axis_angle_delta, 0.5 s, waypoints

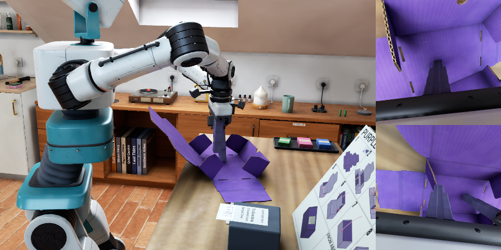R 465 -78 940, 1 10 -99, 2 99 10, 0. L 519 42 856, 0 -43 -90, -2 -90 43, 0. Base. Camera 177 -1194 1350, 16 95 -28, 99 -16 2

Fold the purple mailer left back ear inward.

right position: 4.0 -9.0 2.0; rotation: -0.17 0.98 0.11 0.3; gripper: 5.7
left position: -0.2 0.0 -1.2; rotation: 0.51 0.85 -0.15 0.8
base: 0.0 0.0 0.0
